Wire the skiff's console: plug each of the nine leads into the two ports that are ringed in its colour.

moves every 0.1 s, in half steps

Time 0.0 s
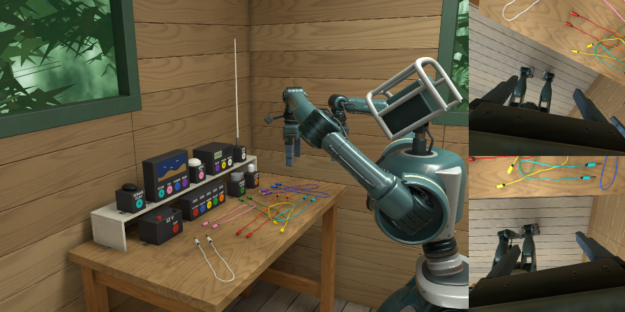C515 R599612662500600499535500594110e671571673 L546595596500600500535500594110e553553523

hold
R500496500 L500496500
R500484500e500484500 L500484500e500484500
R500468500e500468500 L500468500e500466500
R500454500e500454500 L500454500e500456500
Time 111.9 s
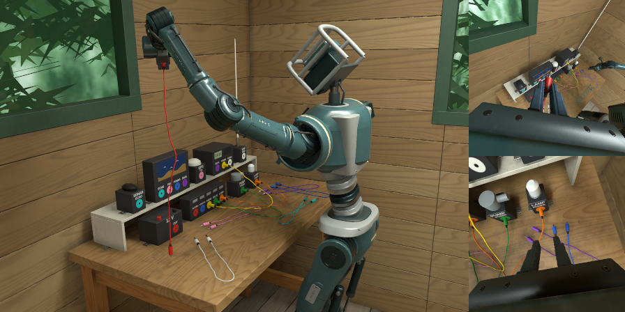C515 R551644759458587527554500584026e648579739 L442514593487559579599500516012e491542535

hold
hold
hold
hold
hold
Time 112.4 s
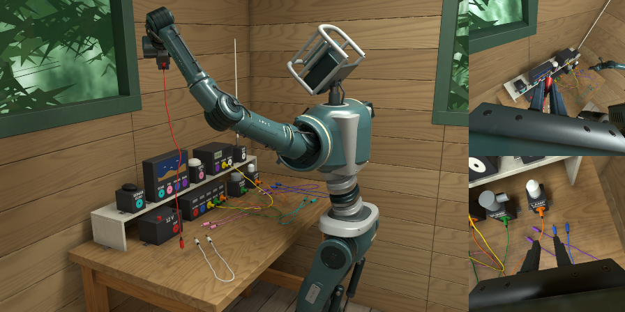C515 R551644759458587527554500584026e648579739 L442514593487559579599500516012e491542535

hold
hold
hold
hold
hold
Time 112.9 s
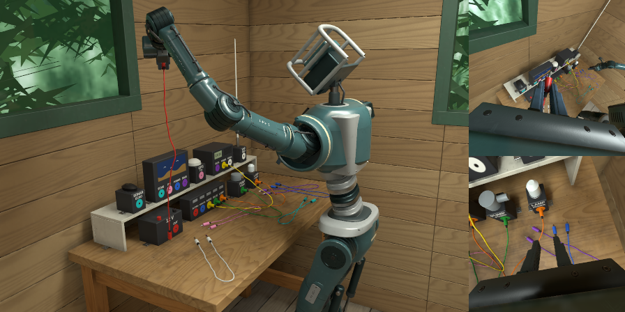C515 R551644759458587527554500584026e648579739 L442514593487559579599500516012e491542535

L501514502500498500500
L505534504497496499500
L510568508494492499500
L514598515494490499500
L520626520491486497500
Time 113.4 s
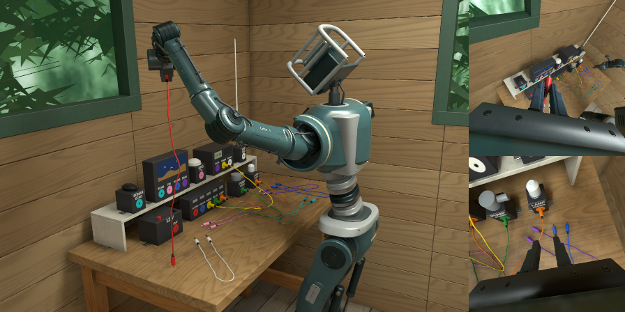C515 R551644759458587527554500584026e648579739 L444527595483562577598500522012e492552527

L528638525485484495500
L535642532482482495500e530556451
L541642538480480494500
L545638540478480493500
L545640543479480490500
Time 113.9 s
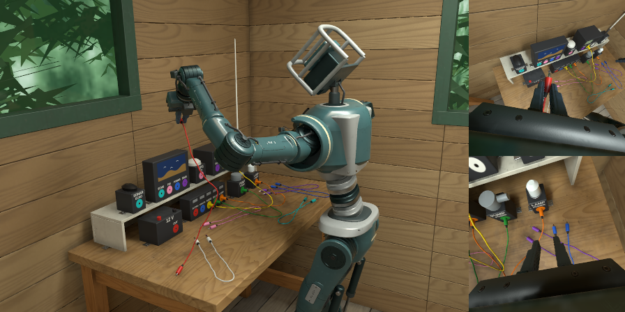C515 R551644759458587527554500584026e648579739 L453564604474574562592501538012e498566517

L542636546482480490500
L541634552482480490500
L537626564488480493500
L533622576492478495500e459484546
L530616586496478498500e446478564
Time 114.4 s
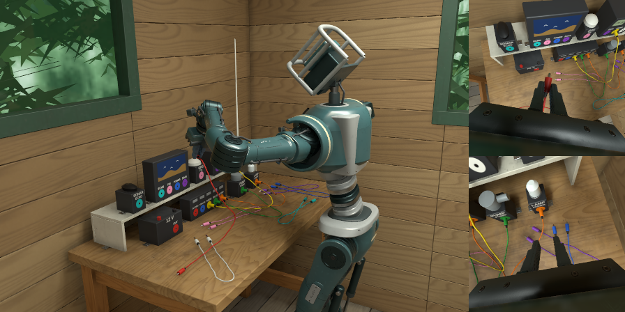C515 R551644759458587527554500584026e648579739 L463598619469583546584500555012e493567522

L529612591498480497500e437476587
L527612592499480498500
L527612592499480498500
L528614594499478498500
L525614593499478498500
